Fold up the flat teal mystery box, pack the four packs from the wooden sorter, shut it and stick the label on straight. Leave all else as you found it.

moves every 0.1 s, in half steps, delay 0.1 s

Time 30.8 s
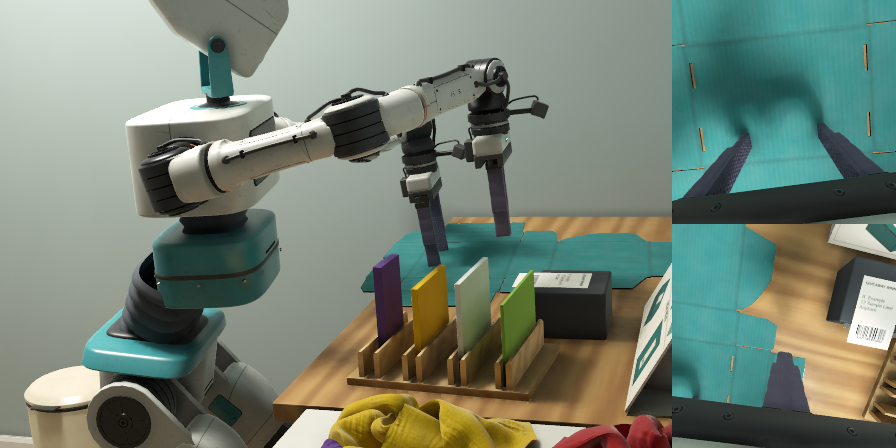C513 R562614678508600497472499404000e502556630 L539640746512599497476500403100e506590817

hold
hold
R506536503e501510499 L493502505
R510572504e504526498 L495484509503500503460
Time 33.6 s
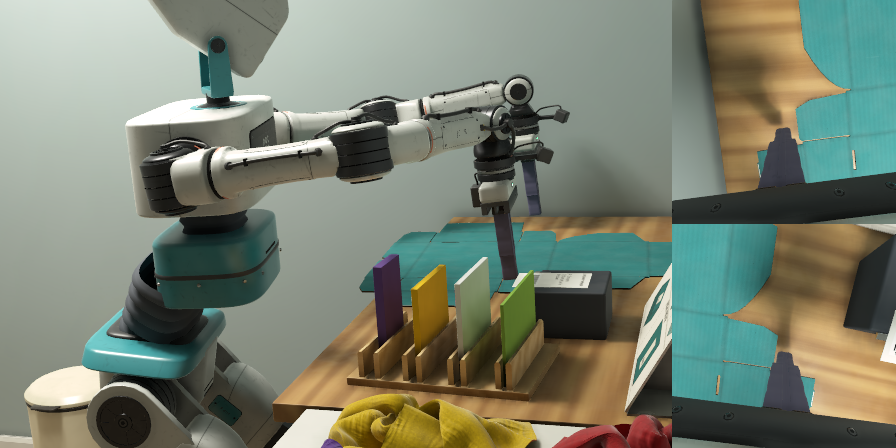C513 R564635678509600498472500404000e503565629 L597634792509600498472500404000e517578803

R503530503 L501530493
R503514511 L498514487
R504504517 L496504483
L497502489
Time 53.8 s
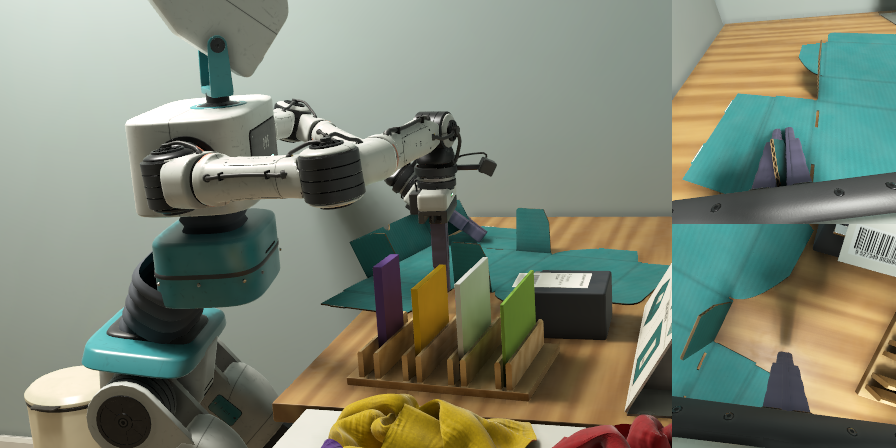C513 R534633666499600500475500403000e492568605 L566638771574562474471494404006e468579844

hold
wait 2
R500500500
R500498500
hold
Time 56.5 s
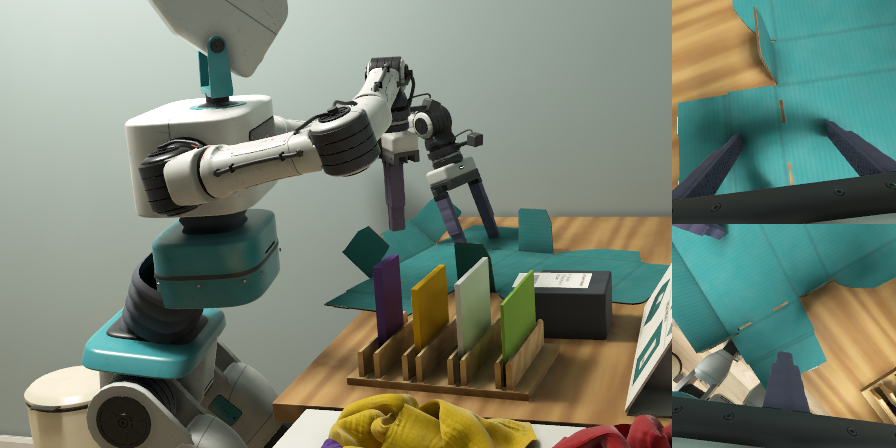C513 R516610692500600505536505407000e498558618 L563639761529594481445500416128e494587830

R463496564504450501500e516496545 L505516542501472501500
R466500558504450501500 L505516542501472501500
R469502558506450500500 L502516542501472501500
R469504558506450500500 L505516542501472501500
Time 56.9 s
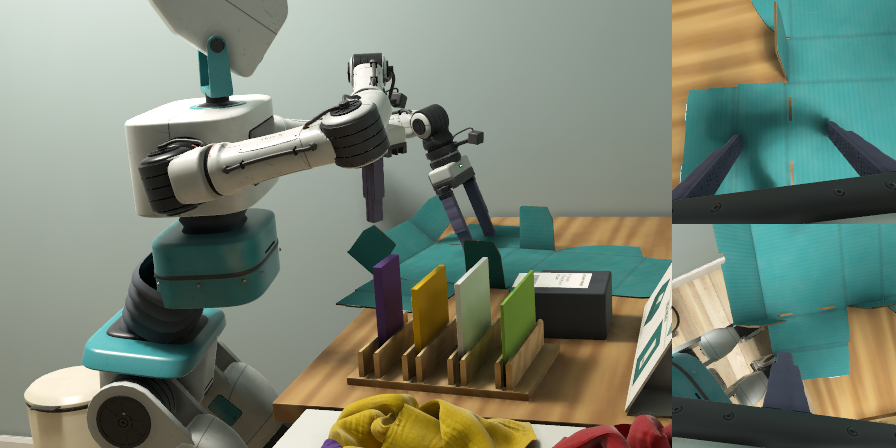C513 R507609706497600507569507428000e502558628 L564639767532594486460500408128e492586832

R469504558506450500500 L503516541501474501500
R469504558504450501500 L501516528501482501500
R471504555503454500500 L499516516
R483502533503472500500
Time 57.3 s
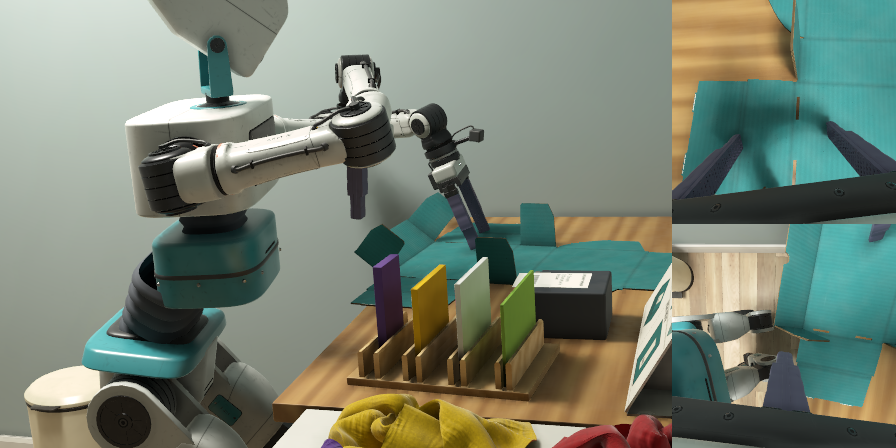C513 R500610719494599509591509460000e505560640 L564639773534594490474500403128e490585833

R495500512
R501500501 L499516510
hold
R506502503500504500500 L499514510
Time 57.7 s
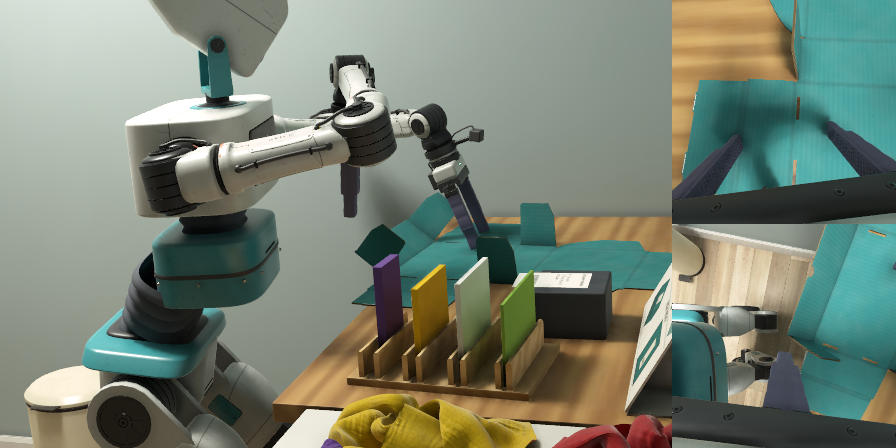C513 R497610723493599509596510472000e505561644 L565639773534593491474500403128e490585833

R516512515501518501500 L500500506
R528524526502532504500 L500488500503498503500
R532528516502526504500 L504484487503510500500
R527526500501512501500 L506490481504522498500
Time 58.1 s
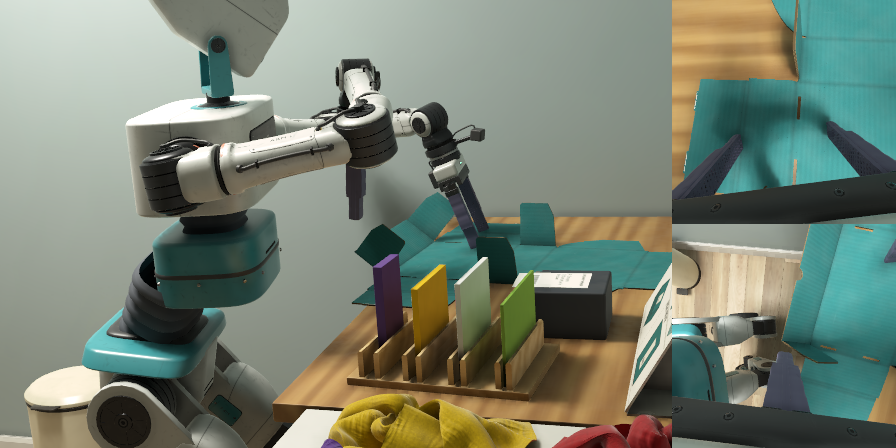C513 R501613726492599511591511460000e506562646 L564639774533594492475500403128e491585833

R515516495 L506498478504528498500
L506504478504526498500
R500500500 L505516486501516499500
L503528494
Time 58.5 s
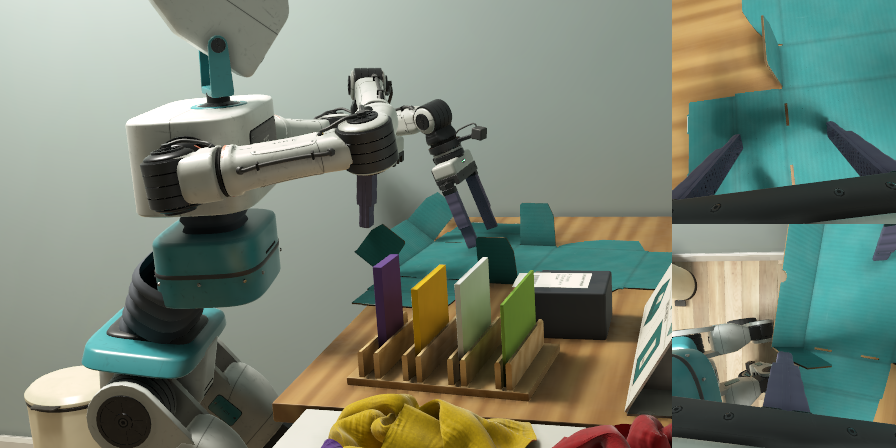C513 R505616726492599512589512455000e506564645 L566638769532594488457503410128e493586831

L500536500500502500500
R503502500 L499546501
R511512497 L497548503
R521520492
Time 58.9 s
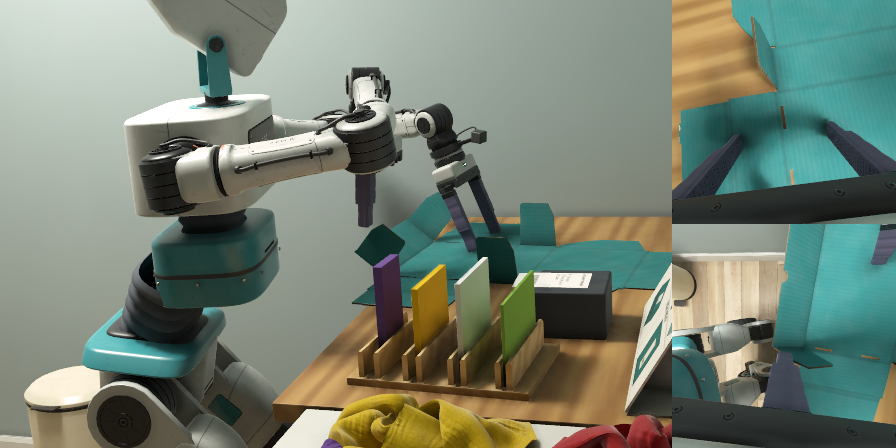C513 R504616726493599512589512455000e506564645 L566639768532593484454501411127e492587832

R531516487500502503500 L497546503
R536514484500502503500 L497546503508498500500
R543518480502500504500e499508483 L497546503504498490500
R548524477500500506500 L497546503499498477500
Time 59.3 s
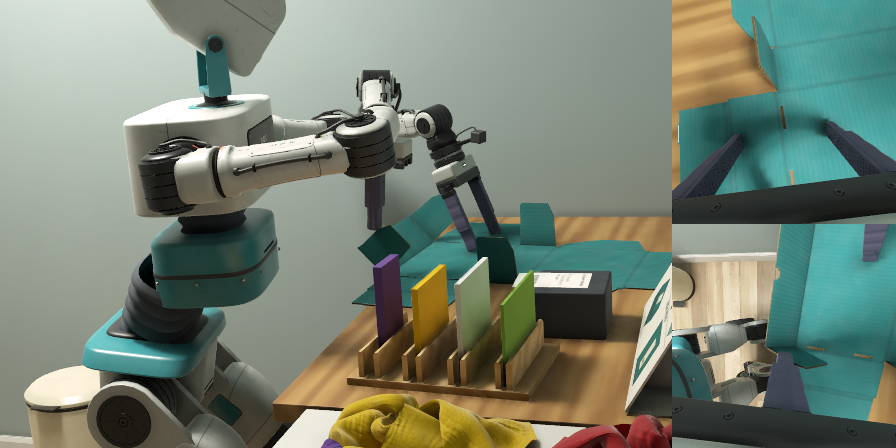C513 R509617724492599513588513455000e506566642 L566639768533593483454500411127e491587832

R547532478500500506500 L497546503496498472500
R542540481 L497546503496498472500
R533542484500498506500 L499546504496498475500
R519542491502498507500 L499546504496498475500
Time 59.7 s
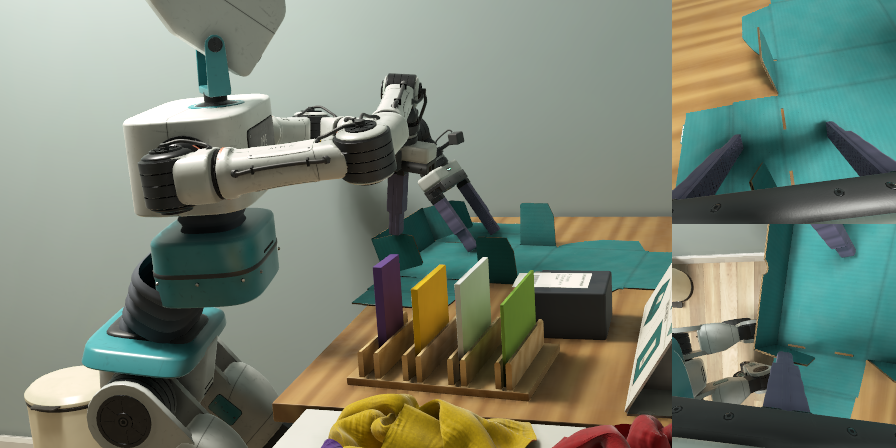C513 R519620719491599514588515455000e506568639 L566639768552581473454500411127e479584840

R508534497 L497546503499498477500
L496546504501498482500
L496548507504498490500
L492548512508498497500
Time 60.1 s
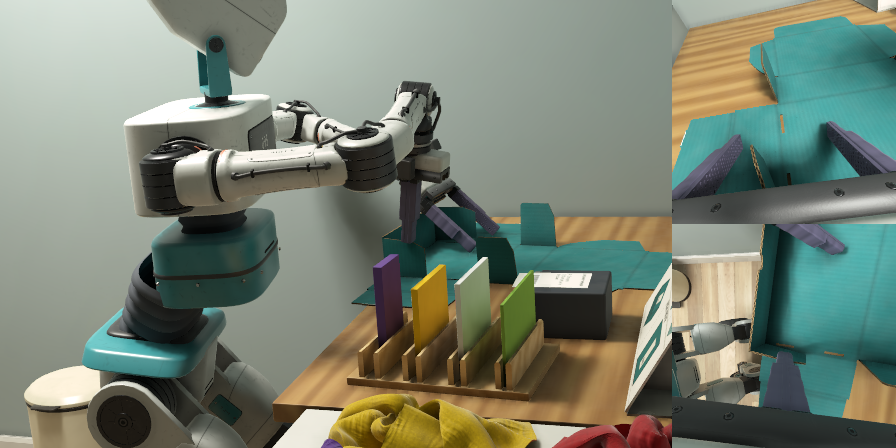C513 R523623716490598515588516455000e505570637 L566638767567565465454500411128e469579844

hold
R496516504497500503500
R504484498495500493500
R519452488494498483500
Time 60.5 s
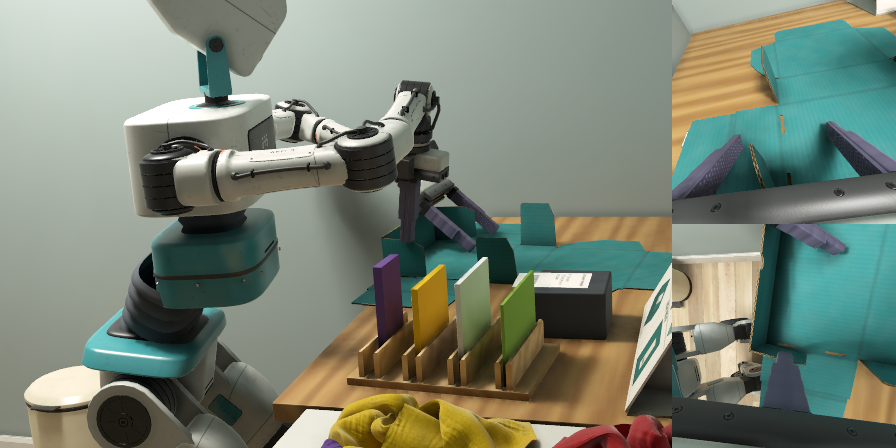C513 R523622717490598514588516455000e506569638 L566638767568564465453501412128e469579844

R553450472497498473500
R579478461501496469500e490478461
R593496455504496469500e488492451
R596500455504496469500e486500450
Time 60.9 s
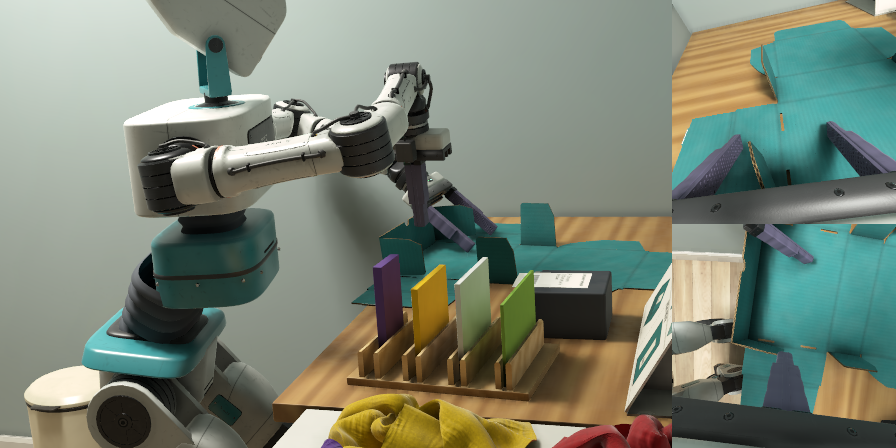C513 R532614711508599512590498456000e504563633 L565638768568564464453500412128e468579844

R594500456504496469500e487508452
R594500456506496467500e484510450
R594502456504496466500
R594502456504498466500
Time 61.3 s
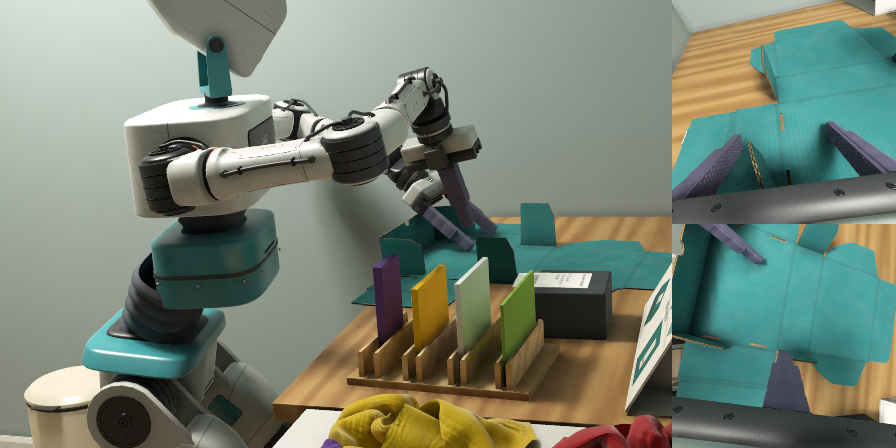C513 R553613700532593516588477459000e501564622 L565638768568564464453500412128e468579844

R592506459506498470500
R585522464505498477500
R557556482503502497500
R526582502499504516500e512526525
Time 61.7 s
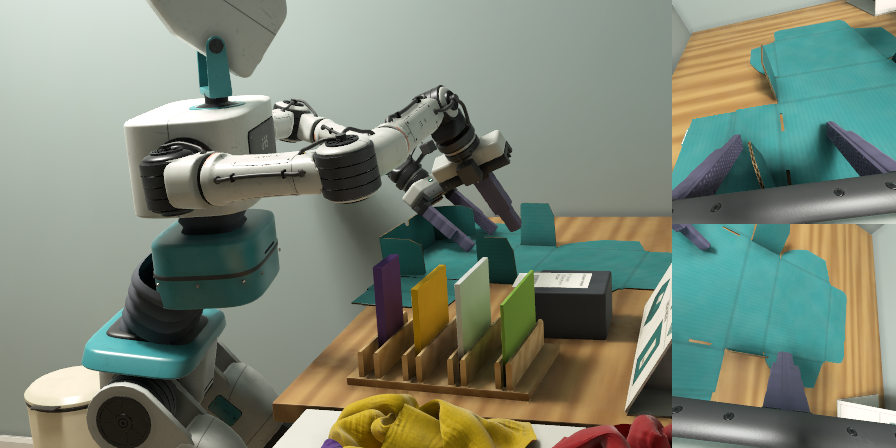C513 R572615691552583520582459459000e498569615 L565638768568564464453500412128e468579844

R509560508498504514500
R504522504500502506500
hold
hold
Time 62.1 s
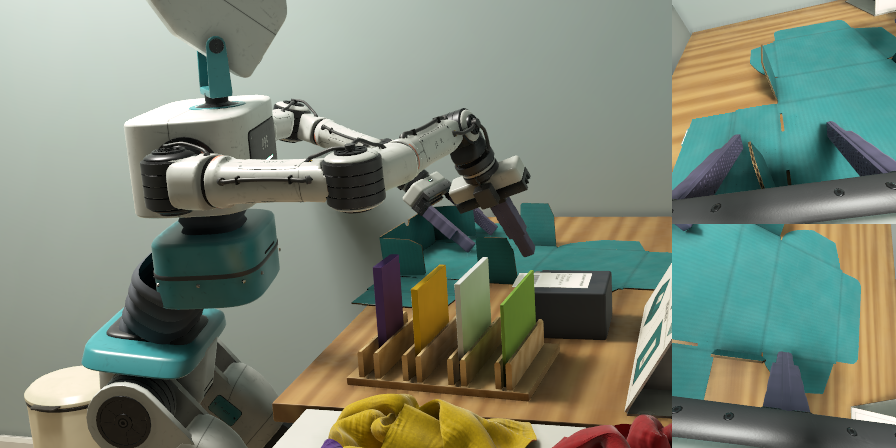C513 R575626691545587519584466457000e500573618 L565638768568564464453500412128e468579844

hold
hold
R506506503
hold
hold
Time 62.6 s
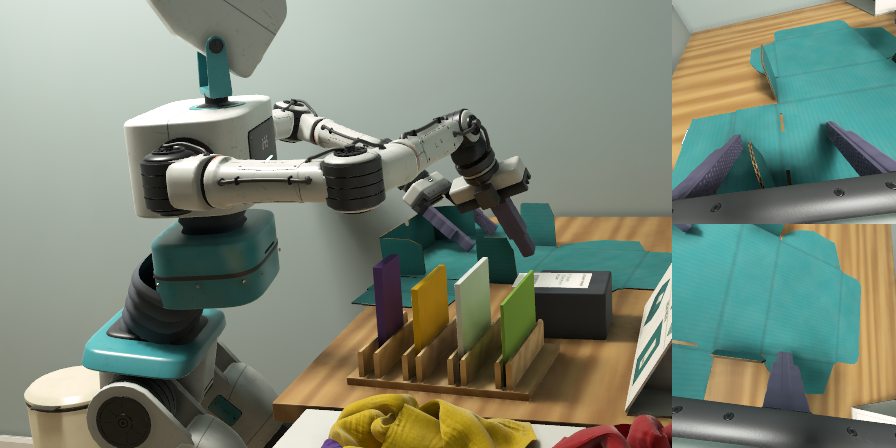C513 R575626691545587519584466457000e500573618 L565638768568564464453500412128e468579844

hold
L499550510506496500500
hold
R499506504 L501552511504496501500
R492506506499498501500 L502552510503496500500
R489502506 L502552510
R489496509496500502500
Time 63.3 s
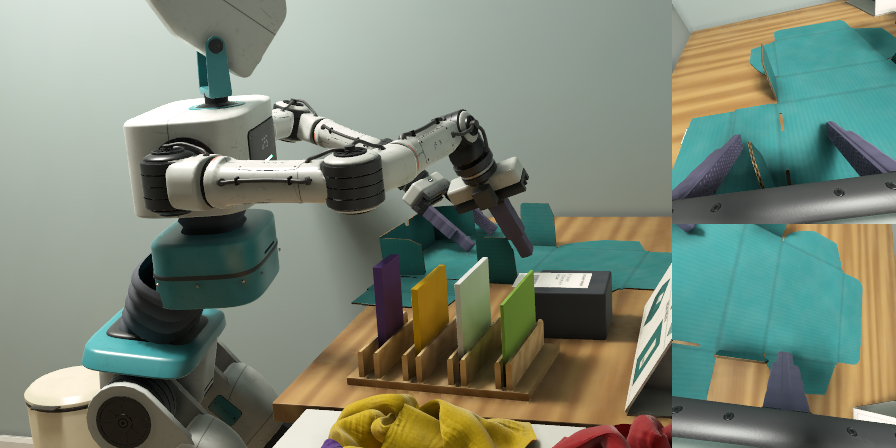C513 R574626692545587519584466458000e500573618 L565638768568564464453500412128e468579844

R485490511492502503500
R479486514490504505500
R471482517487506505500
R461482522486506506500
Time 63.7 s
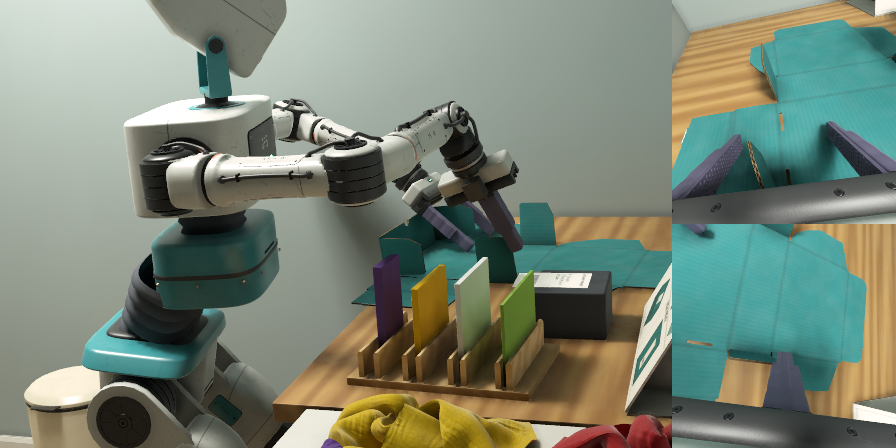C513 R570623693545588514584465458000e501570620 L565638768568564464453500412128e468579844

R454486526483506509500
R450494528482506511500
R446502529481506512500
R443510529482506511500
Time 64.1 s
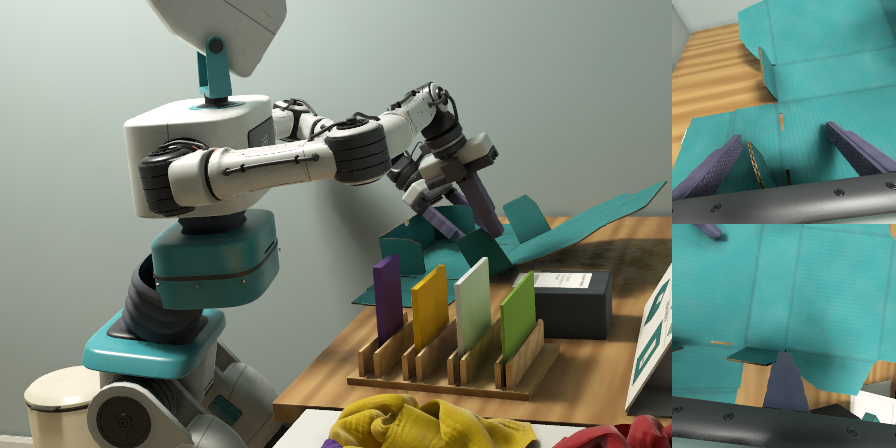C513 R561618697542591501582462458000e503564629 L565638768568564464453500412128e468579844

R443520529489504509500e506488535
R447528528495502506500
R453538525
R460544523499498504500
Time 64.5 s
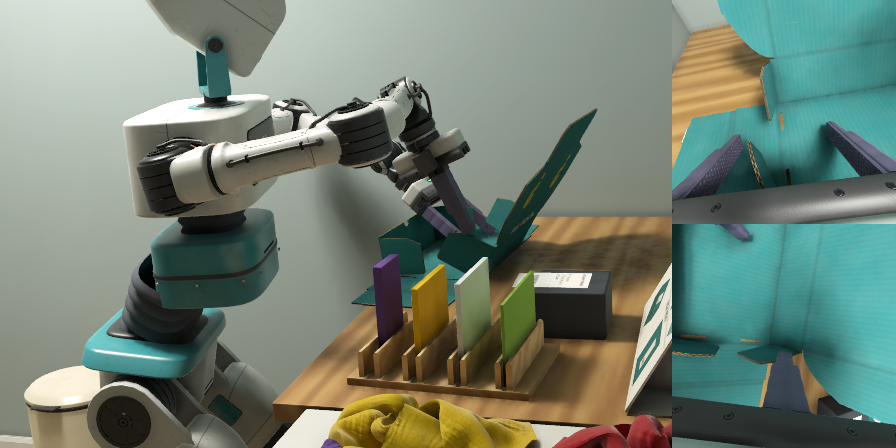C513 R549617703540591491582460458000e504560637 L565638768568564464453500412128e468579844

R470546518
R481544512499500501500
R494534503
hold
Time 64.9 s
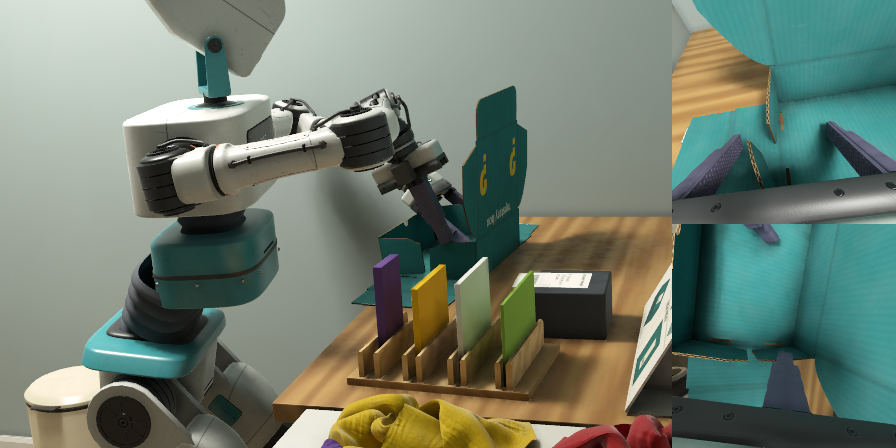C513 R540623708540591491582460459000e505562640 L565638768568564464453500412128e468579844

hold
L506534508501496499500
L506518508498496496460
R506524497 L507514507500496494460
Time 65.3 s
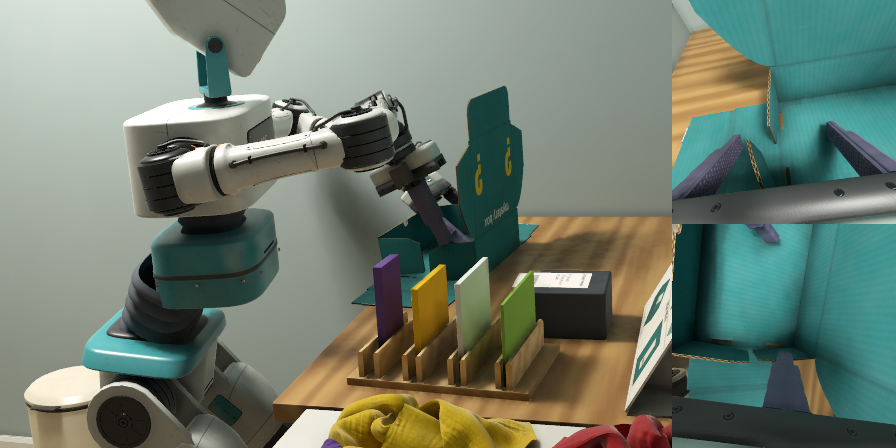C513 R540623708540591491582460459000e505562639 L564638768568564464453500412128e468578844

L509514505500498494460
L510514504498498496460
L510514504498498496460
L509514502498498496460
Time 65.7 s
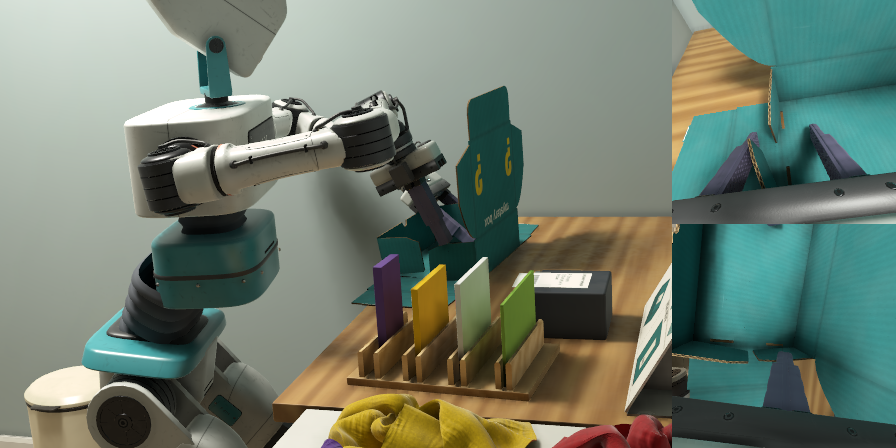C513 R540623708540591491582460459000e505562639 L564638768568564464454500411067e467578844

L509514502498498496460
L509514502500498494463
hold
hold
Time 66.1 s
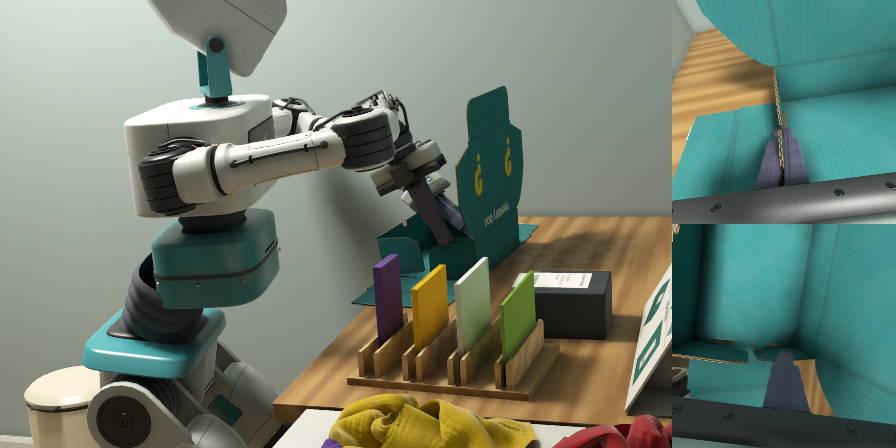C513 R540623708540591491582460459000e505562639 L565638769569564465454500411003e467578844

R504518496500502503500
R492488490505506507500
R481460480510512512500
R478458459513530512500 L506510500
R480480436513548515500 L506506500
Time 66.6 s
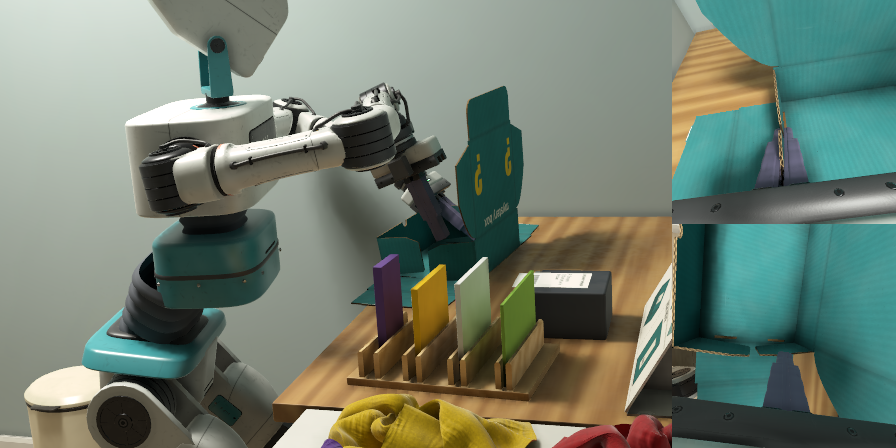C513 R538618706535593493582466454000e504561636 L565638769569564465454500411002e467578844

R483496427513556515500e486504444 L506506503498494496500
R481498426512558514500e479486440 L506504508498488496500
R481496426512558514500e473478437 L505506510498486496500
R483498427512558514500e473492440 L503506511500486497500
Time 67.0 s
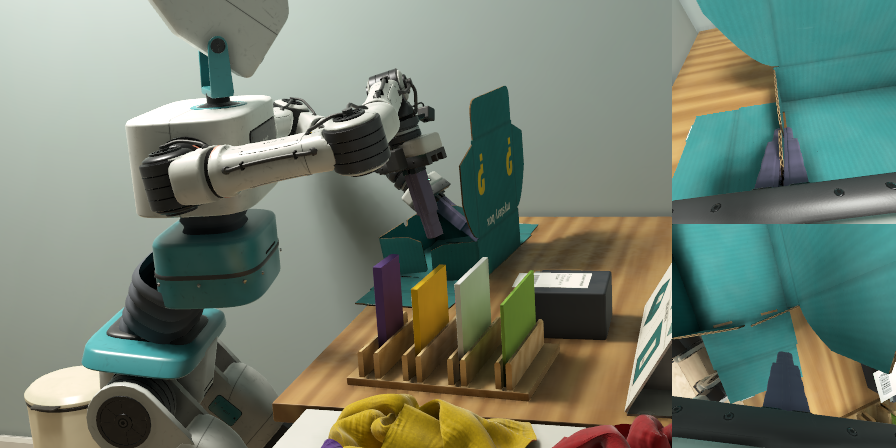C513 R533615690522597491559480422000e501560624 L565638770570563467457500410002e467578844

R484506431512556514500e475508444 L501506511500486497500
R486514438512556514500e475516447 L502506513500486497500
R492536452510558512500e480526457 L502506513500486497500
R500558465509558511500e484532467 L501506511500488497500
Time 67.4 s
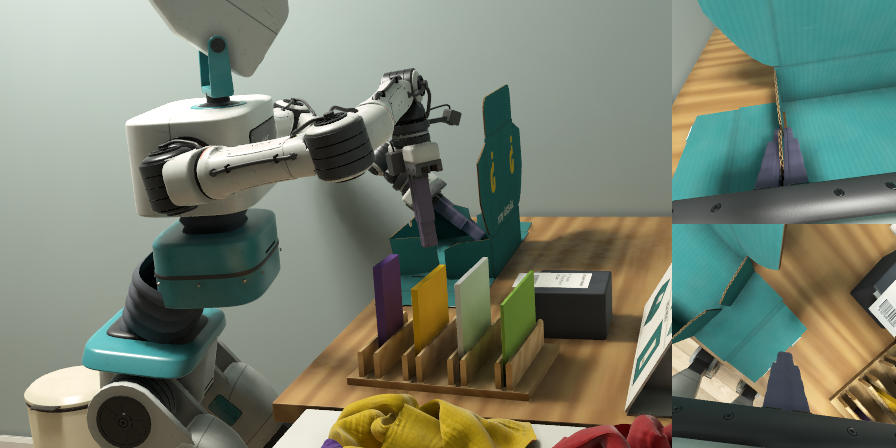C513 R530616675509599495521493402000e494560611 L565638772573563473466500406002e467578844

R505576474509558508500 L500512508500492497500
R506578481507556507500 L500516503
R504550490504534504500
R503518497 L500516503
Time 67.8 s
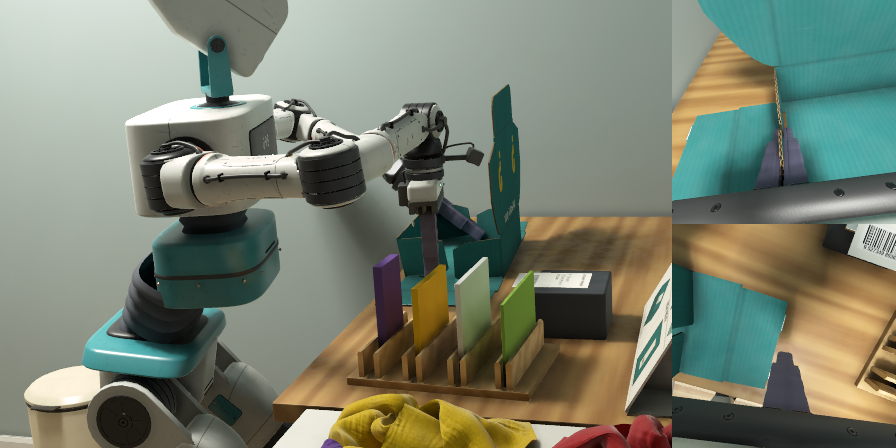C513 R530631669501600500476500403000e492569605 L565638773574563477470500404002e468579844

R501502501
hold
hold
hold
R500498500
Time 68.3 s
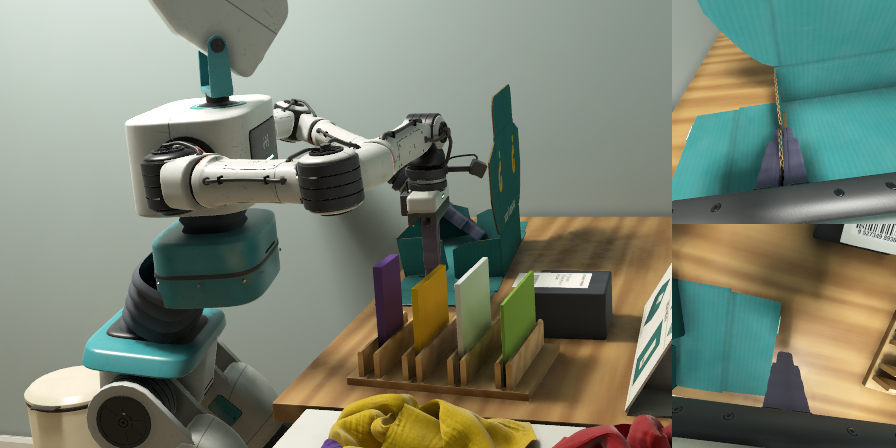C513 R530633668500600500472500404000e491570604 L565638773574563477470500405002e468579844

hold
R500498500
hold
hold
